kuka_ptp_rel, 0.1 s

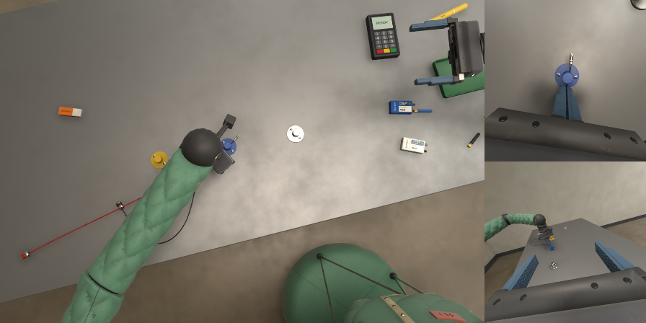R joints 73 43 -56 109 -53 42 -41, 741 -2 1105, 4 99 -13, 100 -3 4, 110. L joints -37 100 39 124 -80 78 -15, 599 457 877, 10 -14 -99, -81 -59 0, 1. Torso joints 482. Camera 425 409 1951, 13 -1 -99, -9 -100 0

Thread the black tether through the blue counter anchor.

L: GRIP(0.0)
